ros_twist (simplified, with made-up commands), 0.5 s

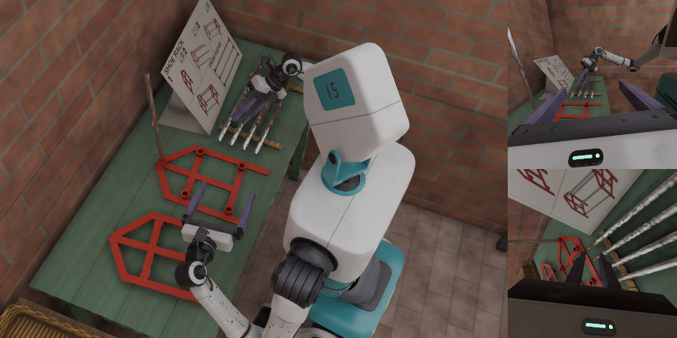R 506 -284 100, 41 50 -77, -47 -61 -64, 32. L 344 56 237, 20 -98 -7, -97 -21 13, 128. Base. Camera -41 686 1424, 25 -51 -82, -86 -50 5

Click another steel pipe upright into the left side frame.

right_twist: {linear: {x: -0.124, y: -0.216, z: -0.053}, angular: {x: 0.15, y: 0.90, z: -0.92}}
right_gripper: {position: 0.032}
left_twist: {linear: {x: 0.000, y: 0.000, z: 0.000}, angular: {x: 0.00, y: 0.00, z: 0.00}}
left_gripper: {position: 0.128}
cmd_vel: {linear: {x: 0.000, y: 0.000}, angular: {z: 0.000}}
